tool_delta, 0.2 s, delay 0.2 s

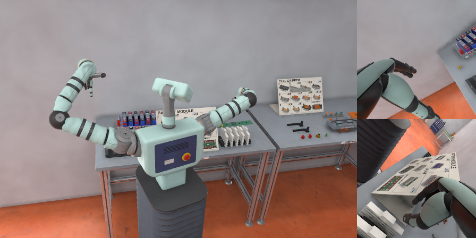R 376 1079 1798, 0 100 0, -98 0 -21, 13, tips 13 21 104, 13 57 105, 5 37 63. L -457 760 1500, 0 100 0, 44 1 -90, 81, tips 13 10 103, 18 -89 104, 3 -90 105. Base. Camera 1287, 2 52 85, 100 -4 0

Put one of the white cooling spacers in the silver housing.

R497502559501499499501t500500500i500500500m500500500 L500500500
